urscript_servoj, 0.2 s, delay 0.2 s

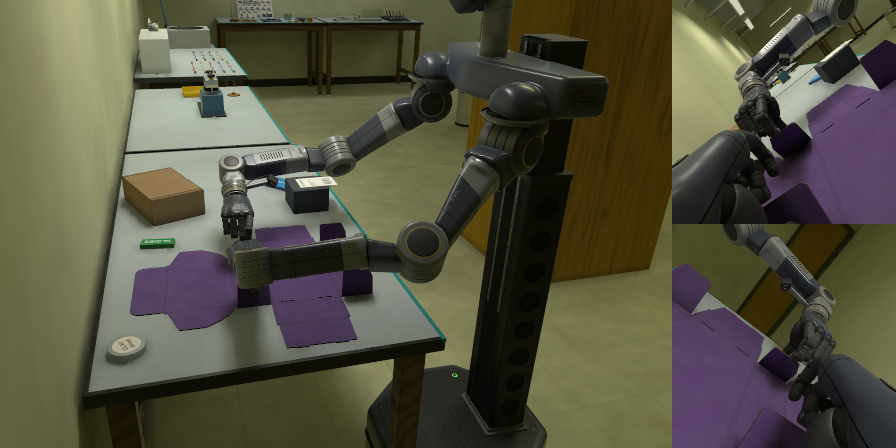R joints 18 58 -47 37 103 -82 -91, 592 -50 50, -1 46 -89, -2 89 46, 29, tips 16 16 107, 16 77 107, 6 44 74, -10 40 66, -21 39 59. L joints 26 62 -63 38 118 -79 -93, 592 90 50, 0 -47 -88, -2 88 -47, 29, tips 16 -17 107, 16 -77 107, 6 -43 75, -10 -40 66, -21 -39 59. Torso joints 541. Base. Camera 677 1198 677, -22 -89 -41, -97 23 2
servoj([0.3163, 1.0107, -0.8141, 0.6527, 1.7927, -1.4268, -1.5844]) # right
rq_move(177) # right
set_thumb([0.016, 0.016, 0.107]) # right
set_index([0.016, 0.077, 0.107]) # right
set_middle([0.006, 0.044, 0.074]) # right
set_ring([-0.010, 0.040, 0.066]) # right
set_little([-0.021, 0.039, 0.059]) # right
servoj([0.4585, 1.0756, -1.1053, 0.6608, 2.0640, -1.3855, -1.6279]) # left
rq_move(179) # left
set_thumb([0.016, -0.017, 0.107]) # left
set_index([0.016, -0.077, 0.107]) # left
set_middle([0.006, -0.043, 0.075]) # left
set_ring([-0.010, -0.040, 0.066]) # left
set_little([-0.021, -0.039, 0.059]) # left
set_torso([0.541])
set_base([0.000, 0.000, 0.0000])

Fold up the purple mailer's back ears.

servoj([0.2263, 0.9850, -0.7321, 0.4438, 1.8793, -1.4455, -1.7799]) # right
rq_move(175) # right
set_thumb([0.016, 0.015, 0.107]) # right
servoj([0.3649, 1.0255, -1.0404, 0.4715, 2.1445, -1.4219, -1.8061]) # left
rq_move(175) # left
set_thumb([0.017, -0.015, 0.107]) # left
set_middle([0.006, -0.044, 0.074]) # left
set_ring([-0.010, -0.040, 0.067]) # left
set_little([-0.021, -0.039, 0.060]) # left
